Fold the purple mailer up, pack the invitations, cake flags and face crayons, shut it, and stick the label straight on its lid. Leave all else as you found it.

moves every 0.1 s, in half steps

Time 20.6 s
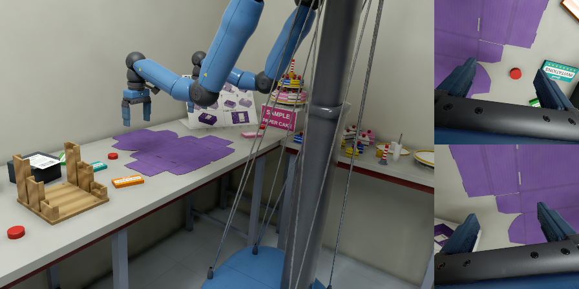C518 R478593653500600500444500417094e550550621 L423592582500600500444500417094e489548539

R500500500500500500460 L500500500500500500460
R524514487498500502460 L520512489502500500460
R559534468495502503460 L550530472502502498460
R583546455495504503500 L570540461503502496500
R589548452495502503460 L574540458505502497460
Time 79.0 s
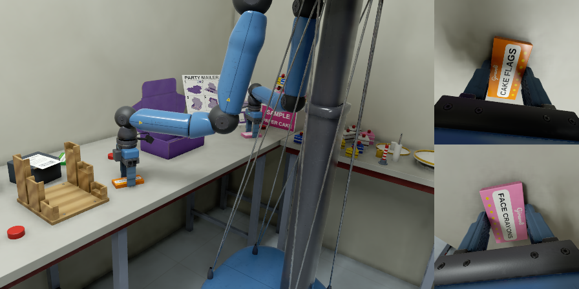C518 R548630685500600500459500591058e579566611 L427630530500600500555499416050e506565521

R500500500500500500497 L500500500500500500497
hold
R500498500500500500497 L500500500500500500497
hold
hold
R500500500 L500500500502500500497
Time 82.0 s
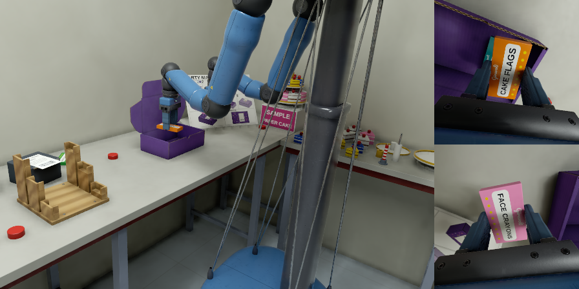C518 R495600672501600501458501409055e558562625 L453602611500600499457500410048e500560545

L533488611500536500500
L533488611502524500500
L532488603502510500500
L520492563
hold
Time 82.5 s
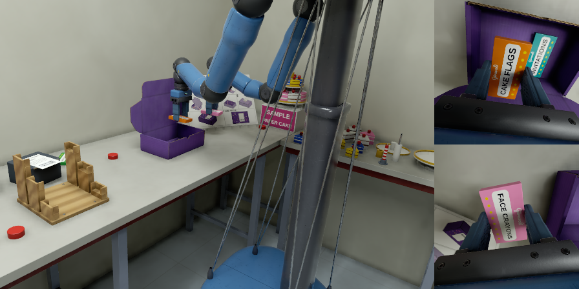C518 R495600672500600500459501409055e557561625 L461600635500600499444499417048e497551564

L498500500
hold
hold
hold
hold
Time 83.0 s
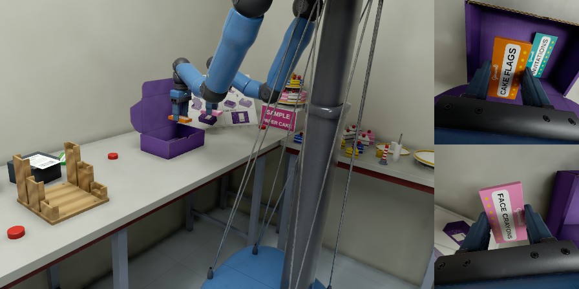C518 R495600672500600501459501409055e557561625 L460600635500600500444500417048e496551564

R502498502
hold
hold
hold
hold
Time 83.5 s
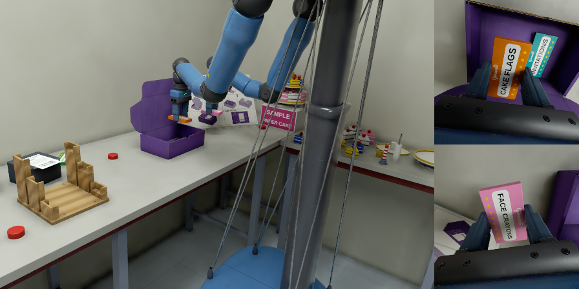C518 R495600672500600501459501409055e557561626 L460600635500600500444500417048e496551564

L498534502
L494568503
L494580501
L498578502
L500578500
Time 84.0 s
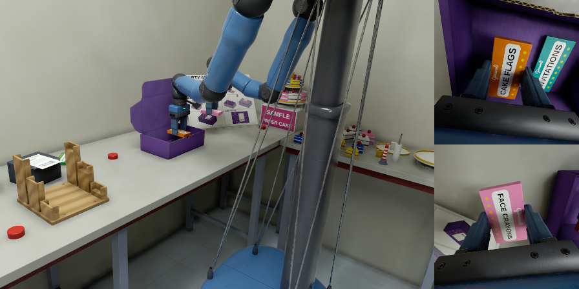C518 R495600672500600501459501409055e557561626 L459619635500600500444500417048e496550565

L502572500
L502554498
L500532498502500500515
L500514500
L500504500500500500500
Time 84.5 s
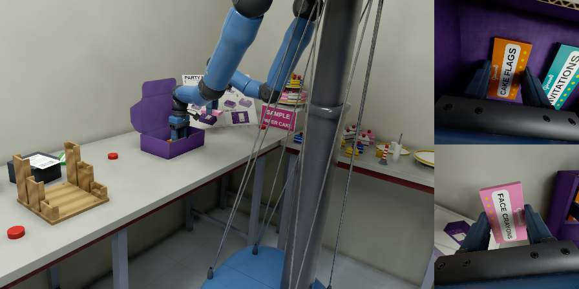C518 R495600672500600501459501409055e557561626 L459629635500600500444500417048e495549567

hold
hold
R500500500
hold
hold
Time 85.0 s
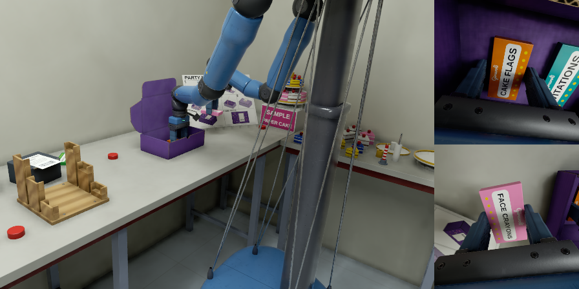C518 R495600672500600500459501409055e557561626 L459630635500600500444500417063e495548567

hold
hold
R531502468500504502500 L500454500
R558504433500508502500 L500408502
R546502413502508502500 L502390500
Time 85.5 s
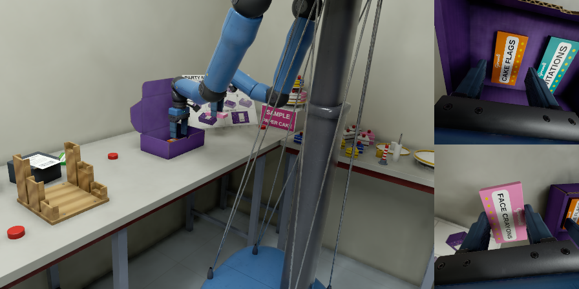C518 R502600662499600501455500410055e564564620 L459617635500600500444500417063e496550565

R516500409502508502500 L501392494500504500497
R468500425500508500500 L489400476500532502500
R425500443496508497500 L478412455497562504500
R403500455496508497500 L467428429497572506500
R399498458498508498500 L458440411499574506497
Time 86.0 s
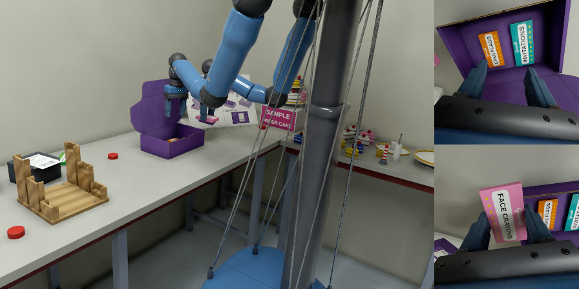C518 R487601645500600500449500414055e561564616 L454593623496600501413497450057e497554558

R401496458498508500500 L457448403504576513500
R402494461500508502500 L455448401509578521497
R404494461500506502500 L446448410507576525500
R410496464 L431446428503574525497
R442498480500502500500 L412450462495574522500
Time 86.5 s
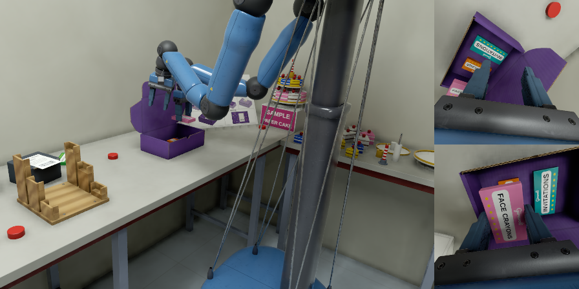C518 R462600634500600500444501417055e540556617 L438578600482597514404480519051e498560542

R478500495 L398458492490570517497
L393460514487554506500
L400464523488536500497
R502498502500500502500 L439476516494518501500
L481490504498504502497
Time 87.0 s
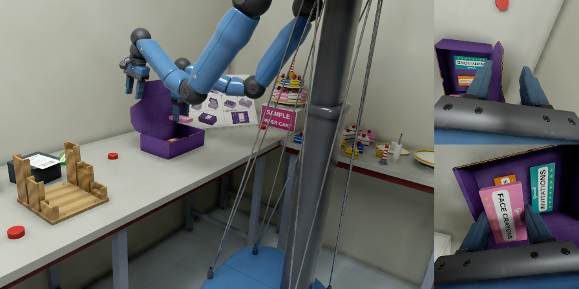C518 R461600634500600500444500417055e538555617 L415570604483598513419479555042e480550551

hold
hold
hold
hold
hold
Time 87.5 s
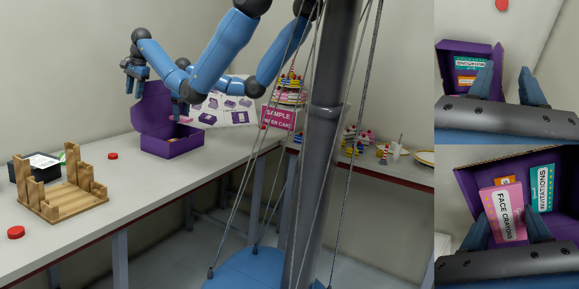C518 R461600634500600500444500417055e538555617 L415570604483598512419479555042e480550552

R498500500 L500500500500500500497
hold
hold
hold
hold
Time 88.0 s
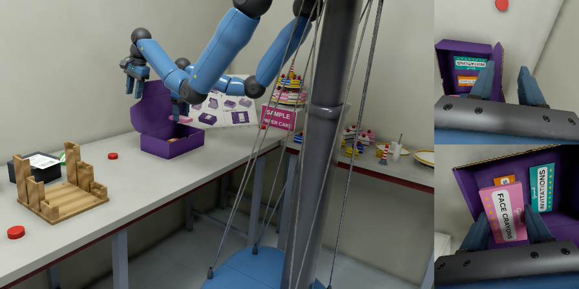C518 R461600634500600500444500417055e538555617 L415570604483598512419479555039e480550552

hold
hold
R495528503
R491558507
R493568505
R496568501500498500500
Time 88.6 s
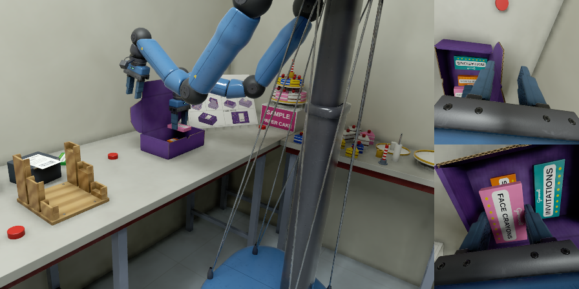C518 R459612635500600500444500417055e537555618 L415570604483598512419479555039e480550552

R500570500
R500566500
R502548500
R502530498500500500514
R502514498
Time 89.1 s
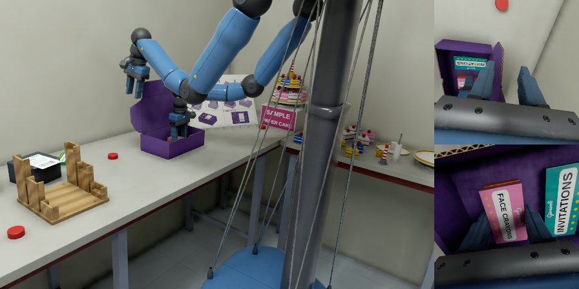C518 R460626635501600500444500417057e536554618 L415570604483598512419479555039e480550552

R500502500
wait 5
R500498498
hold
hold
hold
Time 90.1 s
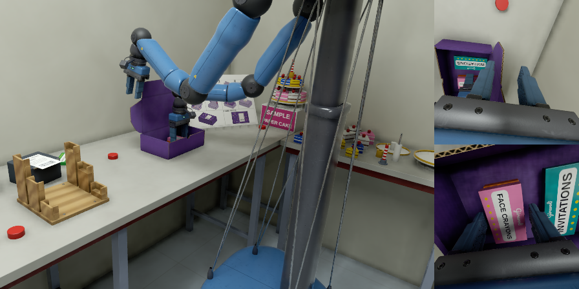C518 R459626635501600500444500417069e536554618 L415570604483598512419479555039e480550552

R502460500
R502422500
R500410500
R502408500500494500472
R513404510502462500500
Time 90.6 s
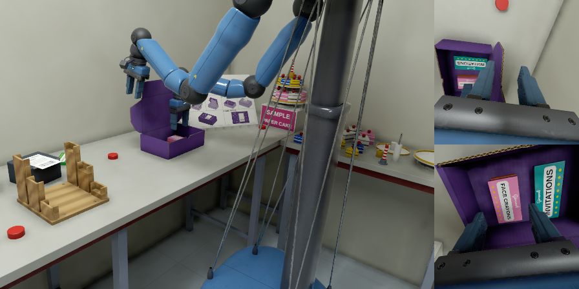C518 R460608635500600500446500416069e538555618 L415570603483598512419479555039e480550552

R527404522506426503500
R544412536511412508500
R554418550516410514500
R543418558522408517500
R526416564528408518500
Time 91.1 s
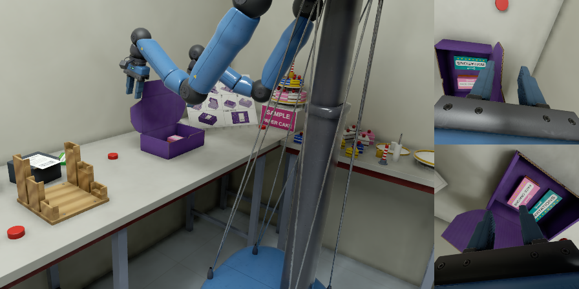C518 R470583646486599509522512403041e547559619 L415570604483598512419479555039e480550552

R502420573529410512500
R479434578528416504500
R453464580515432490500
R437492576505452480500
R457500549502474486500
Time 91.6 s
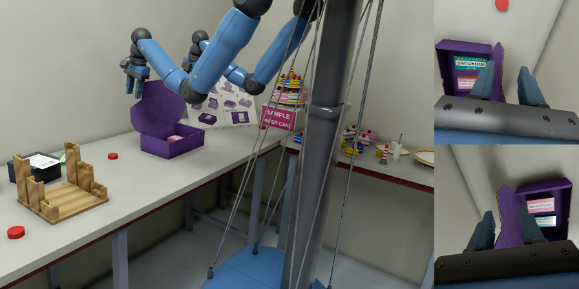C518 R462570666479597511579523443041e537552629 L415570603483598512419479555039e480550552

hold
R502498498
hold
L502498498
hold
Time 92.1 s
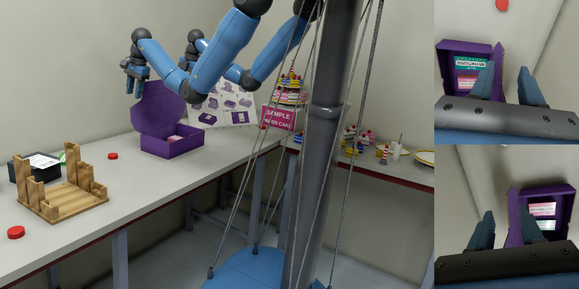C518 R461569668481597511581522446041e535551631 L416570603483598512419479555039e480550552

R498502502
R498502502
hold
hold
hold
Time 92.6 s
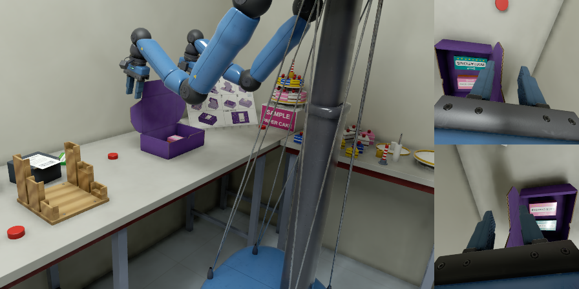C518 R461570669481598511581522446041e535551631 L415570604483598512419479555039e480550552

R498522500495500491500 L500522498495500493500
R494546503492500485500 L500546498492500487500
R491554505492500483500 L498554500490498485500
R495552503492500483479 L500552498490498486481
R502540498 L505540497493500493500
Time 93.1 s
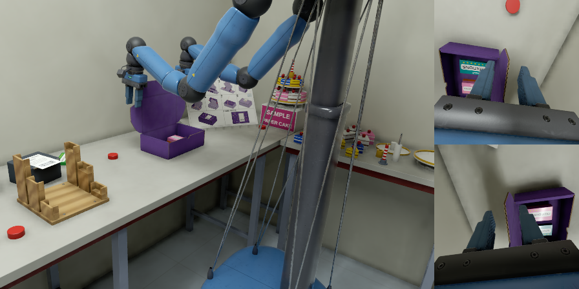C518 R459581669494600505583508445041e531548633 L415581603493600505417492555039e478549553

R511528493498500498460 L511526493498500498461
R509512493 L511512493
R505502497
hold
hold
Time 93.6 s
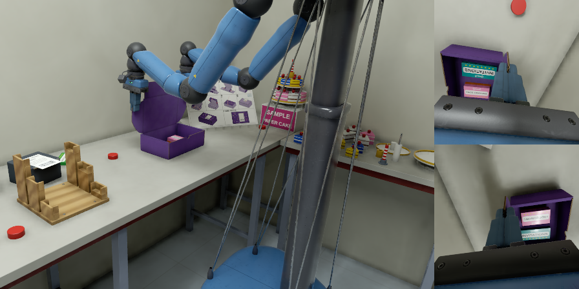C518 R461585668495600504583507445003e532549632 L417585602494600504417493555002e479550552

hold
R502500498500504500500 L502500500500496500500
R514500488499528504500 L515502492504472501500
R527502477499552506500 L530502484506448503500
R530502472497564508500 L539504483508436501500
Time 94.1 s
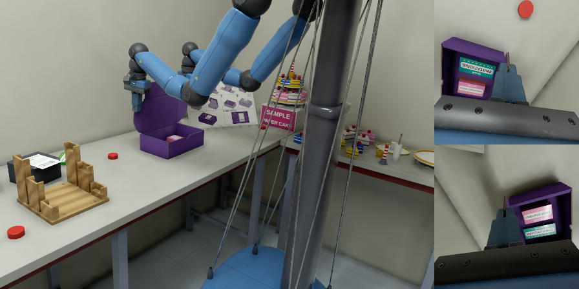C518 R463585666493600505570508429002e536552630 L420585600493600505407491537002e483552549

R524502471497570508500 L538504489508430499500
R516502470495572505500 L533504494506428497500
R508502471494572503500 L530502502505428495500
R504502470494572503500 L529502508505428495500
R500502470493572505500 L527502510507428495500
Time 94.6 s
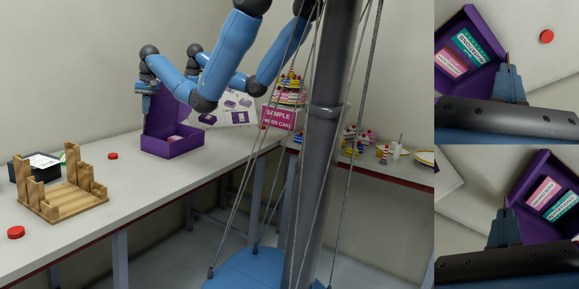C518 R468586658492599506508507401002e541556625 L429586599491599506405494469002e489556546

R498502469493572505500 L526502514507428495500
R496500469493570505500 L526502518507428495500
R492502471495570507500 L526502518508430497500
R494504471498564512500 L524506513512438504500
R507512475505540521500 L526512503516462512500
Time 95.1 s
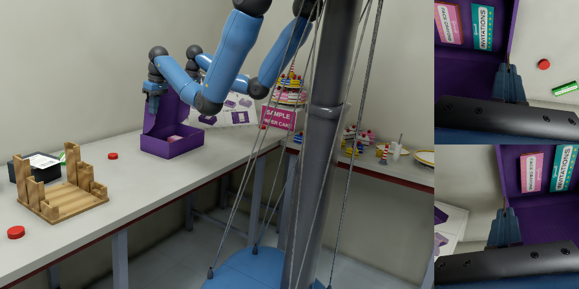C518 R467586650489599508444500417002e543557621 L436586604488599508445500417002e494558545

R521520479514514528500 L527520492519484523500
R525524481518502531500 L528524484520496529500
R525526481520500529500 L526526483518500529500
R522528485520500529500 L522528485518500529500
R520530487520500529500 L520530487518500529500
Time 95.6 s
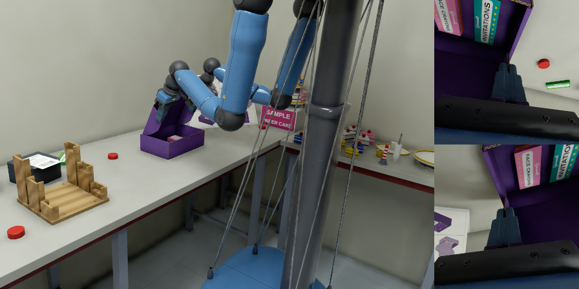C518 R473593645463589525439497420002e568565611 L443593600462589525451503413002e513565527

R518532488520500529500 L518532488518500529500
R517532490520500529500 L517532490518502529500
R515532490519498527500 L515532490516502528500
R513530494519496525500 L511530491515502526500
R511528495517496521500 L507526493513504524500
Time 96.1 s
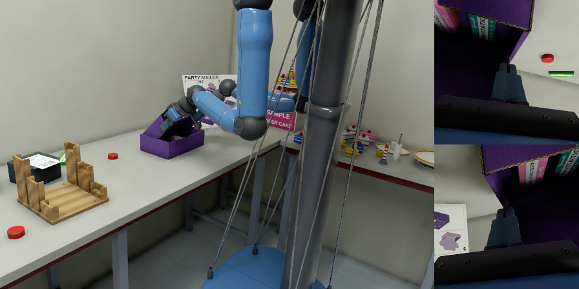C518 R477601643440570540441496419002e591565607 L447601597440569540448504414002e527565508

R508524497516498516500 L505524495509504519500
R504514499509498509500 L502514498505502511500
hold
L500500500500500500500
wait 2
R500500500500500500520
hold
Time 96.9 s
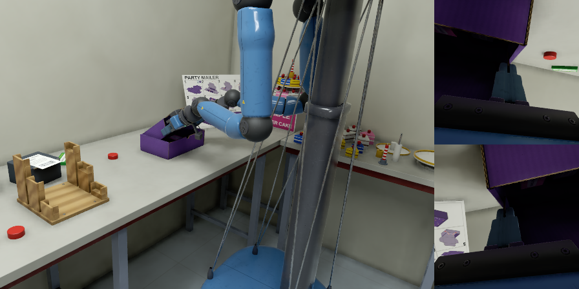C518 R478604642435562544443498418002e596565606 L448605596434561544446503416002e530564504

hold
hold
hold
hold
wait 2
R505494497
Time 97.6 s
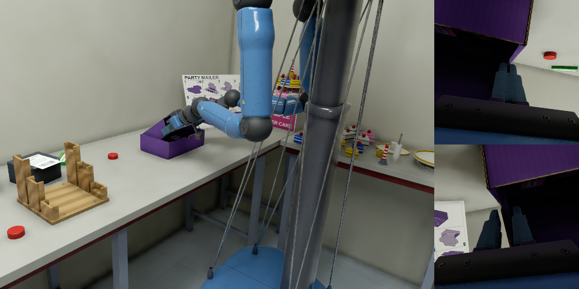C518 R478604642435562544443498418022e596565606 L448605596435561544446503416002e530564504

R529472480
R556452473
R572460518 L502500500
R577476569500498500540
R557470574503488492540
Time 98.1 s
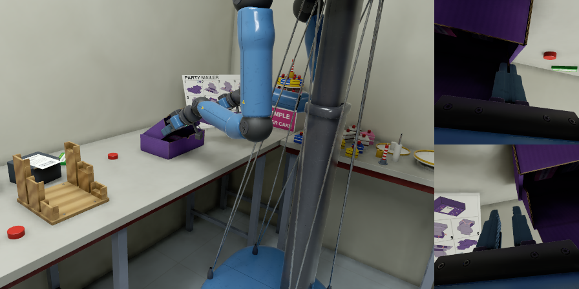C518 R495595648435563542445498417022e609561601 L448605596434562544446503416002e529564504

R527452552508476483540
R511442540511468477540
R494432517516456470540
R474418486522438459540
R458426454523426449540
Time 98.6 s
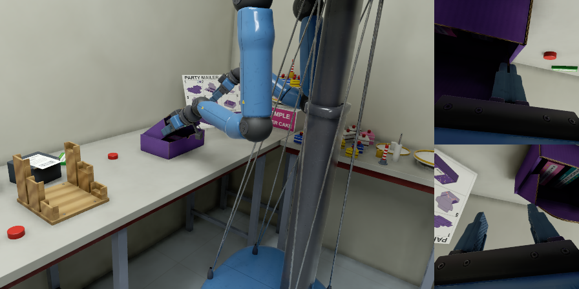C518 R494576652440576524489522403073e595564600 L448604596435562544446503416002e529564504

R448452422525422447528
R441478401525420447500
R440500395526420445500
R439518399525424451500
R438534403523432463500
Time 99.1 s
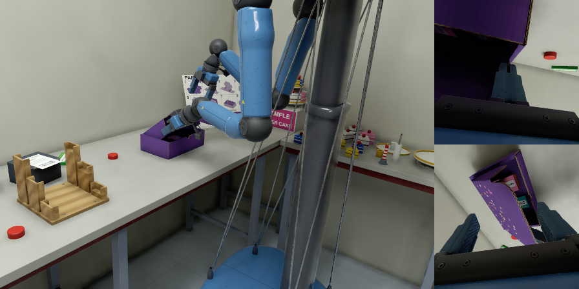C518 R477575625471595512568529433094e563564611 L448604596434562544446503416002e529564504

R447556418518450472500
R462584440507478481500
R479584465500496488500
R492556487
R498526498 L500500500500500500520
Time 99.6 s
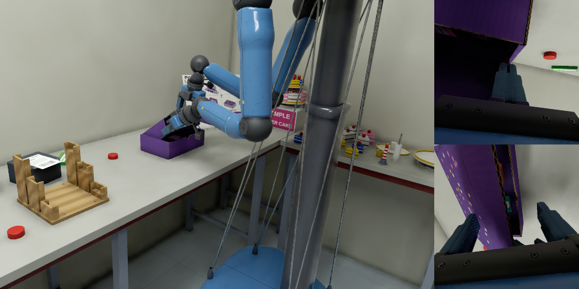C518 R470593614482598513581522446094e556563608 L448605596434562544446503416002e529564504

R502510500
hold
hold
hold
hold
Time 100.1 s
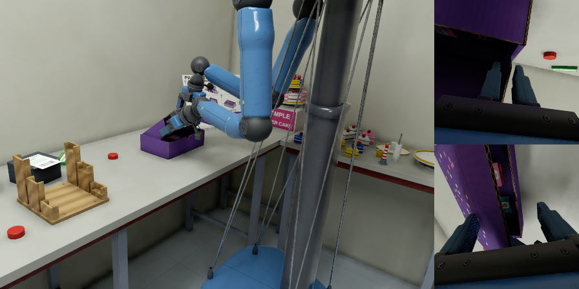C518 R470593614481597513581522446094e556563608 L448605596434562544446503416022e530564504

hold
hold
L515484490
L542458471
L538456455
L503476446
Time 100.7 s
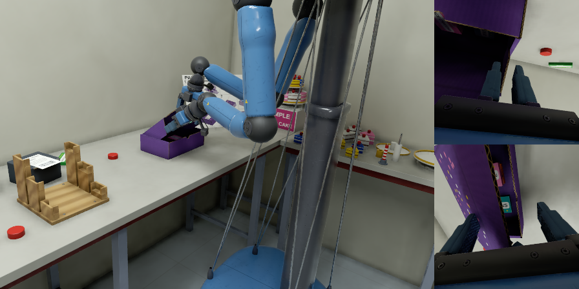C518 R470593614481597513581522446094e556563608 L454598591435562544446503416022e533562496

L474492442
L465496443
R502504498 L463498463496508499478
R507510495498500498500 L454500496492524499500
R509514493497500495500 L449498519490536499500
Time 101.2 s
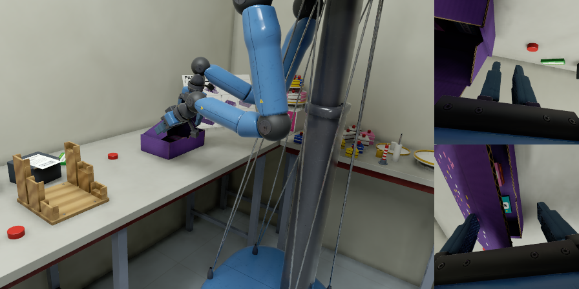C518 R471594614482598512581522446094e557563608 L444597580439563548439501421022e541561501

R509516493497500495500 L448498525488540498500
R511520493497500495500 L443500535486548498500
R515528490497500494500 L432504553480564497500
R518536488495500491500 L428510573476576497500
R515542490493500491500 L443518591476582497500
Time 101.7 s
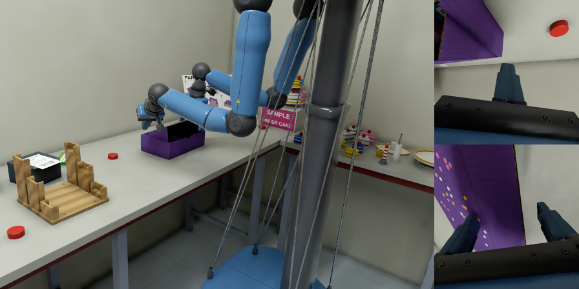C518 R475601611487599509582516445094e559564608 L427598593471573562407493464000e515566522

R511542493493500491500 L464524602476582497500
R509536495495500491500 L482524601478576497500
R506528497495500493500 L494526592478570497500
R504520499497500495500 L503526579482560498500
R502514498 L511528566486548498500
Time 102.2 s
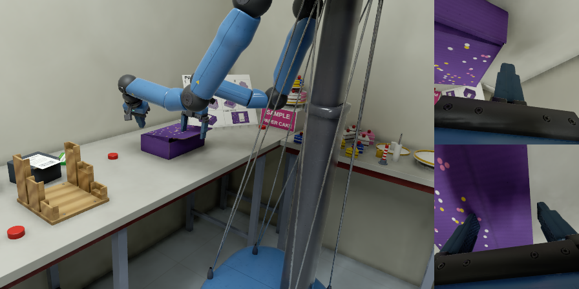C518 R477609610493600505583508445094e560564608 L422605619515585550406496534000e480553545

R502510500498500498500 L516530559488540498500
R502508500 L524536560490532499500
L546550563494516501500
L557556554
L550540531
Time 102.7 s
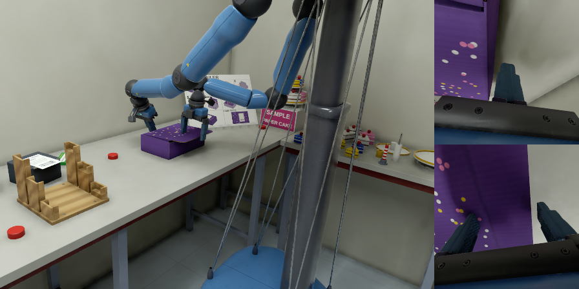C518 R477611610494600504583507445094e560564608 L432617636526588539417500556000e472540562

L531518510
L514506500
hold
hold
R487500506
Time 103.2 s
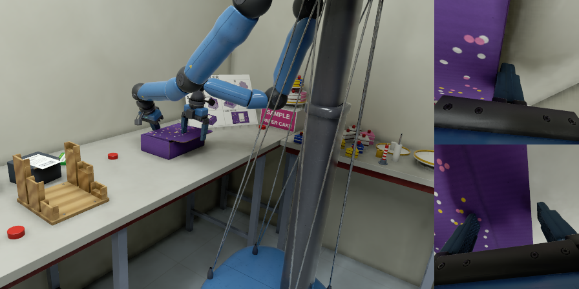C518 R477611610494600504583507445094e560564608 L436619637526588539417500555000e475542562

R478502513502500502500
R482502512509500511500
R493504505513500520500
R496502501517500526500
R494498503518500529500
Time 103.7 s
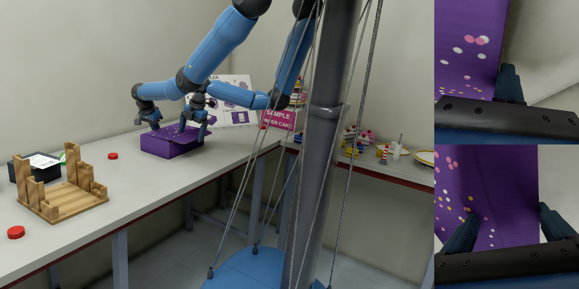C518 R474612612482598512581522446094e564565608 L435619638525588539417499555000e475542562

R489488507518500529500
R483480510519500527500
R474474515513500522500
R467470518508500515500
R461472523
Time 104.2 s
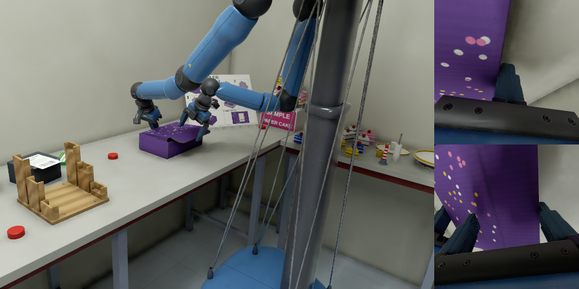C518 R472608613466591523576541451094e571566608 L434618638524588540416498555000e474541562

R454478526
R458490525502502502500
R462498525498502498500 L506502497500500498500
R467506524493500491500
R471508518490500485500 L502502498
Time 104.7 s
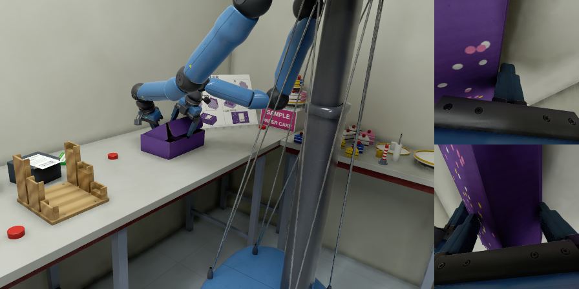C518 R462606620468592522577539449094e560564608 L435619638526588540417499555000e475542562

R485512510488500482500
R498518502487500480500
R508522497485500478500
R511528495485500476500
R509530495483500474500
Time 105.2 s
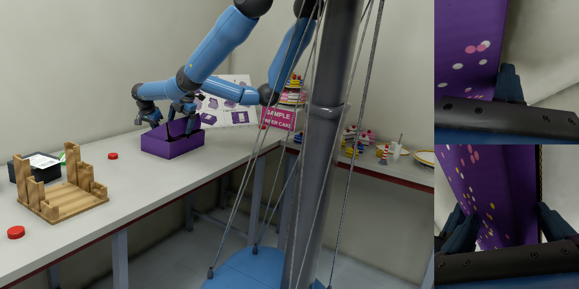C518 R461607620481597513581523447094e551561610 L436619637526588540417499555000e474541562

R506526497481502473500
R504512499487502480500
R504504499492500487500
R506484497 L502498500
R513464492498500498500
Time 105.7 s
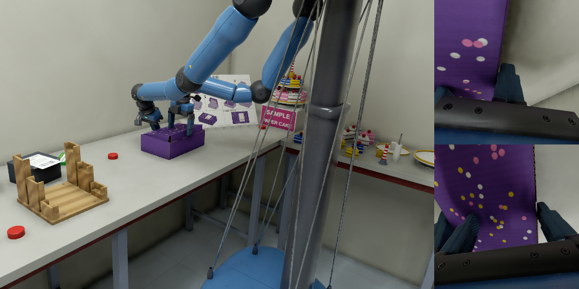C518 R462609620495600504583506445094e544559611 L436620637526588540417500555000e475542562

R536452475498500498500
R558458461497500495500
R560492460497500494500
R549526468497500494500
R529544480
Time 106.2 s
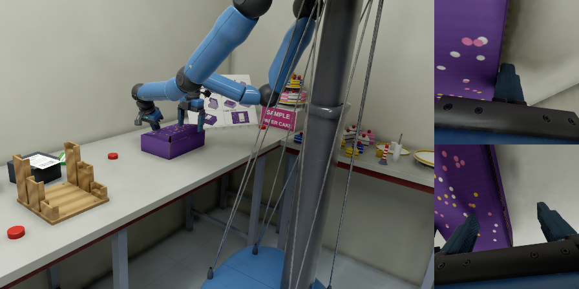C518 R475604611499600502583502445094e554562609 L436620637526588540417500555000e475542562

R513548492
R505544497
R502534498
R502518500
R502506500
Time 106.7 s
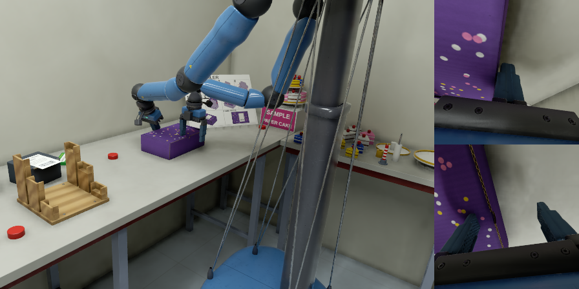C518 R476613610498600501583502445094e557563609 L436620637526588540417500555000e475542562

hold
hold
R502482500 L487472508
R502456500 L476438513500496498530
R498438500 L472414500504474484500
